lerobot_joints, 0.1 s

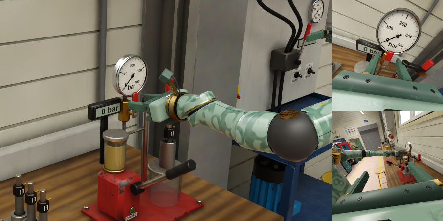R joints 34 31 -17 124 -99 71 -50, 393 -53 1311, 11 99 -7, 99 -11 1, 110. L joints 48 67 -57 92 2 -22 95, 629 438 1172, 98 -3 -20, 0 -99 14, 46. Torso joints 467. Camera -305 1375 1634, 63 -70 -34, -73 -68 6
{"right_j1.pos": 34.3, "right_j2.pos": 30.6, "right_j3.pos": -17.2, "right_j4.pos": 123.6, "right_j5.pos": -99.3, "right_j6.pos": 71.2, "right_j7.pos": -50.4, "right_grip.pos": 100, "left_j1.pos": 48.3, "left_j2.pos": 67.2, "left_j3.pos": -56.7, "left_j4.pos": 92.0, "left_j5.pos": 2.1, "left_j6.pos": -22.1, "left_j7.pos": 94.6, "left_grip.pos": 41, "t1.pos": 466.9}

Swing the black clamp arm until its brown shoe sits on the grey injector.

{"right_j1.pos": 34.4, "right_j2.pos": 30.6, "right_j3.pos": -17.1, "right_j4.pos": 123.4, "right_j5.pos": -99.1, "right_j6.pos": 71.2, "right_j7.pos": -50.6, "right_grip.pos": 100, "left_j1.pos": 55.8, "left_j2.pos": 70.9, "left_j3.pos": -64.1, "left_j4.pos": 102.3, "left_j5.pos": 22.0, "left_j6.pos": -36.8, "left_j7.pos": 90.9, "left_grip.pos": 54, "t1.pos": 467.0}
